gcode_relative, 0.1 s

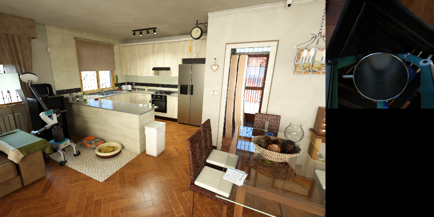R 549 71 216, 0 0 -100, -100 -10 0, 87, tips 0 -48 199, 42 27 199, -44 27 199. Base. Camera -2744 2141 1762, 29 -93 -25, -95 -30 0

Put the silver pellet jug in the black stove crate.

G91 G1 X0.2 Y0.4 Z-20.2 A0.0 B0.0 C0.0 S71.7
M100 (index) -0.9 -0.2 -0.9
